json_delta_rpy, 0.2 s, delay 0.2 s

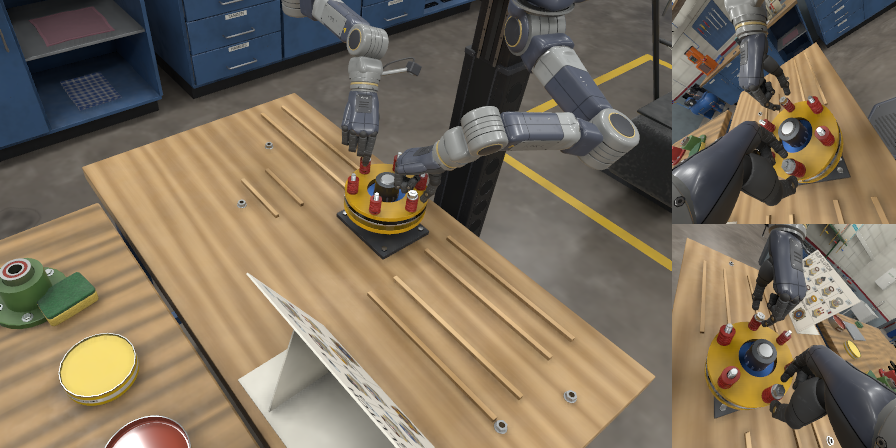R 470 137 158, 0 0 -100, 65 76 0, 17, tips 15 24 124, 15 69 125, 6 43 74, -10 40 66, -21 39 60. L 466 291 158, -1 0 -100, -31 95 0, 17, tips 15 -24 124, 15 -69 125, 6 -44 74, -10 -40 66, -21 -39 59. Base. Camera 1129 872 896, -45 -56 -70, -80 59 4

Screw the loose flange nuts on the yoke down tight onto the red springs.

{"left": {"position": {"x": 1.1, "y": 0.4, "z": -0.3}, "rotation": {"roll": 0.0, "pitch": 0.1, "yaw": -2.5}}}
